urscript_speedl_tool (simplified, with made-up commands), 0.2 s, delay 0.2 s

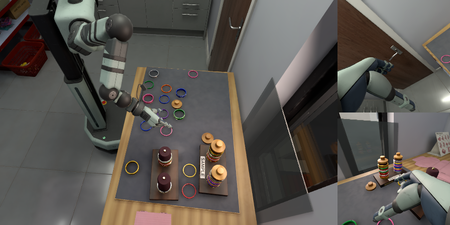R -9 723 458, 67 66 34, 46 -2 -89, 58, tips 12 -8 104, 13 88 104, 5 37 62, -8 34 55. L -2 462 1050, 0 100 0, -98 0 -18, 81, tips 13 10 103, 18 -89 104, 3 -89 105, -11 -90 102. Base. Camera 893, 1 83 56, 100 -1 0

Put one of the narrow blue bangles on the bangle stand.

right: speedl(in_tool([-0.205, -0.134, 0.042, 0.24, -0.04, -0.24]), a=5)
right: rq_move(71)
right: set_thumb([0.000, 0.000, 0.000])
right: set_index([0.000, 0.000, 0.000])
right: set_middle([0.000, 0.000, 0.000])
right: set_ring([0.000, 0.000, 0.000])
left: speedl(in_tool([0.001, 0.002, -0.001, 0.00, 0.00, 0.00]), a=5)
left: rq_move(0)
left: set_thumb([0.000, 0.000, 0.000])
left: set_index([0.000, 0.000, 0.000])
left: set_middle([0.000, 0.000, 0.000])
left: set_ring([0.000, 0.000, 0.000])
set_base([0.000, 0.000, 0.00])
